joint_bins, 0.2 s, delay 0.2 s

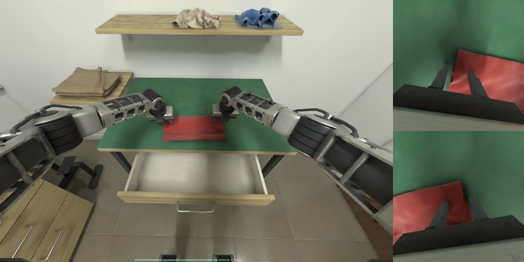R joints 62 11 -75 43 57 -58 33, 626 -116 823, 32 7 -95, 3 -100 -6, 49. L joints 65 20 -86 53 62 -55 43, 612 152 821, 33 -5 -94, 4 -100 6, 46. Torso joints 480. Base. Head 0 50. Camera 117 0 1349, 64 0 -77, 0 -100 0

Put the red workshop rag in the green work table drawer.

127 125 128 122 128 131 125 112 127 126 128 123 128 130 126 106 128 128 128 128 128 128
